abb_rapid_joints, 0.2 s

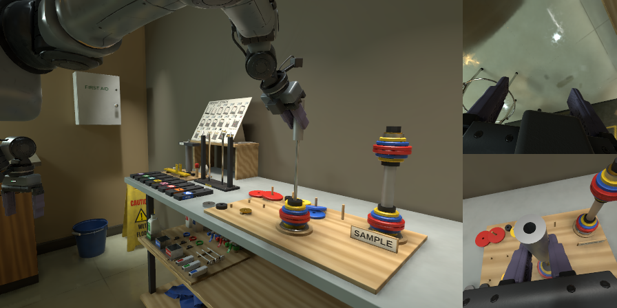R joints 85 123 -78 123 -57 -24 -56, 328 -682 315, 56 -48 -67, -65 -76 1, 28. L joints -21 7 -18 131 -1 -109 20, 277 160 22, 0 0 -100, 0 -100 0, 94. Torso joints 485. Base. Camera -391 -611 309, 98 15 -12, 16 -99 1
T_ROB_R: MoveAbsJ [84.9,123.2,-77.8,123.1,-57.3,-23.6,-55.9], vmax, fine, tool0;
T_ROB_R: g_MoveTo 27.7;
T_ROB_L: MoveAbsJ [-21.1,7.0,-18.2,131.3,-0.8,-109.2,20.3], vmax, fine, tool0;
T_ROB_L: g_MoveTo 94.0;
Set_torso [484.8];
Set_base [0.0,0.0,0.0];

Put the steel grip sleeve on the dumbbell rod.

T_ROB_R: MoveAbsJ [85.5,123.9,-88.0,123.0,-47.1,-27.5,-60.4], vmax, fine, tool0;
T_ROB_R: g_MoveTo 0.5;
T_ROB_L: MoveAbsJ [-20.9,6.9,-18.3,131.3,-0.8,-109.3,20.3], vmax, fine, tool0;
Set_base [-0.1,-0.1,0.0];
